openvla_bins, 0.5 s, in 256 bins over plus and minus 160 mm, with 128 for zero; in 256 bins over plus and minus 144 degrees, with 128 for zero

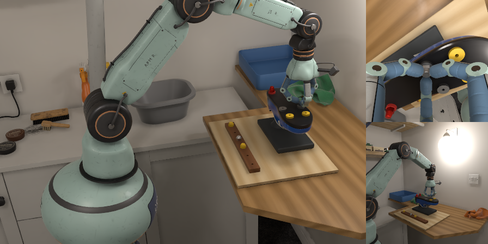R 361 -56 1428, 8 88 46, -81 33 -49, 11, tips 0 -14 132, 11 7 131, -13 6 131. Base. Camera 1690, -7 -88 -46

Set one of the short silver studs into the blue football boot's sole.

128 127 127 127 119 123 24 128 124 130 132 130 130 124 130 130 128 128 128
